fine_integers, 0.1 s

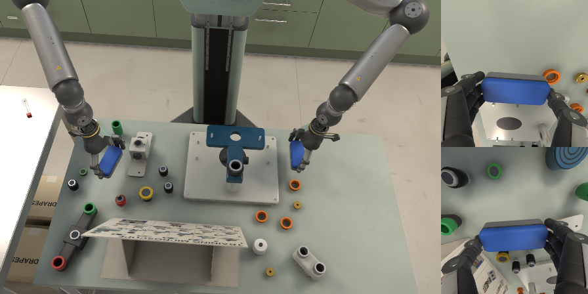R 528 -339 100, 5 17 -98, -97 24 0, 104, tips 0 -63 145, 23 59 147, 0 59 147, -23 59 147. L 444 309 79, 0 -18 -98, 100 0 0, 104, tips 0 63 145, 23 -59 147, 0 -59 147, -23 -59 147. Base. Camera 1149 10 1182, -54 2 -84, -4 100 5
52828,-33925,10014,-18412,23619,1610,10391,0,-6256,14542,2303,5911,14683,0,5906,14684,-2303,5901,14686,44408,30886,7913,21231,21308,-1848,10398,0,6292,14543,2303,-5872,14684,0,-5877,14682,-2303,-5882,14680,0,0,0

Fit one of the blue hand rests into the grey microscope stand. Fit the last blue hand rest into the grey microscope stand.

51112,-29807,12609,-18916,23289,1593,8905,0,-2851,14556,2303,4008,14785,0,4003,14785,-2303,3999,14787,44435,30916,7927,21219,21302,-1839,8859,0,2881,14556,2303,-3976,14783,0,-3981,14781,-2303,-3986,14780,10,2,-1
